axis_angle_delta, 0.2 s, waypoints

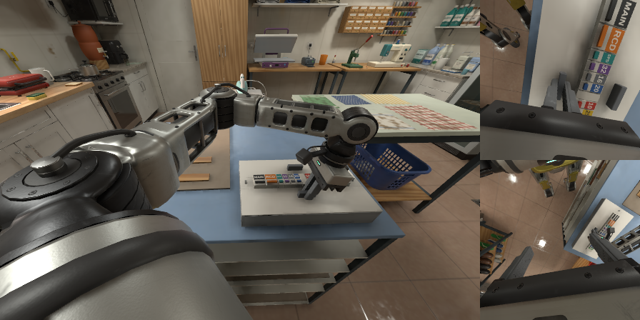R 279 -42 443, 0 0 -100, 0 100 0, 110. L 431 152 74, -14 12 -98, 64 77 0, 11. Base. Head 48 39. Camera 98 64 426, 52 58 -63, 74 -67 0

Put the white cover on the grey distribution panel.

right position: -0.1 0.0 0.0
left position: 0.0 0.0 -0.2; rotation: -0.16 -0.34 0.93 0.9; gripper: 0.0
base: 0.0 0.0 0.0
head: 0.0 -0.1
